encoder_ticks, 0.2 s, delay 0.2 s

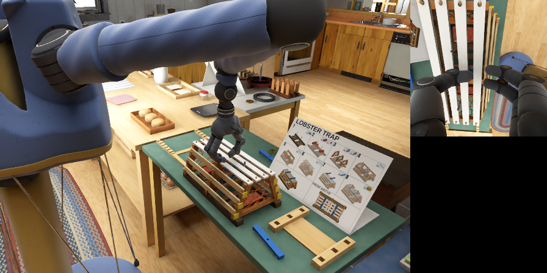R joints 112 44 -125 134 -66 -5 -14, 564 -232 977, 5 0 -100, -99 -16 -4, 22, tips 0 -23 159, 15 21 160, -15 20 160. Torso joints 774. Camera 96 -1127 1575, 35 82 -45, 92 -39 1
3326,2544,623,3571,1302,1995,1888,22,0,-23,159,15,21,160,-15,20,160,774

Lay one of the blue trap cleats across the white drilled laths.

3369,2684,574,3516,1270,2038,1738,22,0,-23,158,15,22,160,-15,20,160,774
